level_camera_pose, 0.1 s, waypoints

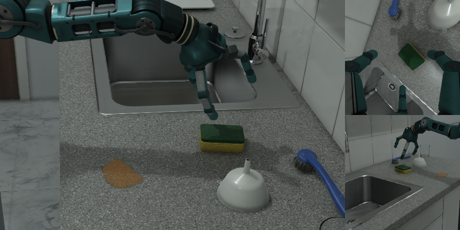R 132 573 1065, 43 90 9, -88 44 -18, 123, tips 0 -70 152, 60 35 152, -60 35 152. Camera 705, 3 51 86, 100 -5 0
R533643516543590509412544482123t500500500i500500500m500500500

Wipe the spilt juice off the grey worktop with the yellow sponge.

R533644516543590509412544481123t500501500i501500500m499500500
